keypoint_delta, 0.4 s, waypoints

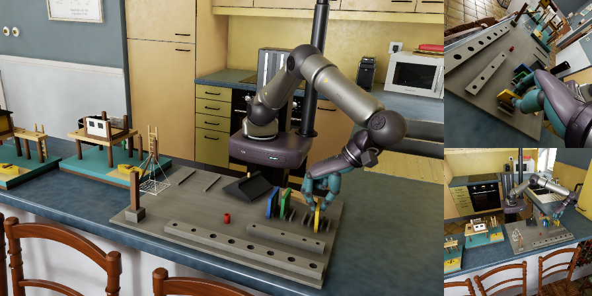R 246 430 747, 0 100 0, -93 0 36, 3, tips 15 38 124, 24 56 125, 7 57 125, -10 40 62, -21 39 56. Base. Camera 496, 1 36 93, 100 -3 0

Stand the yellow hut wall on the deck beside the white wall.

R498483500496501502504501498t501511497i499494497m499494498r500500496l500501497 B500500500
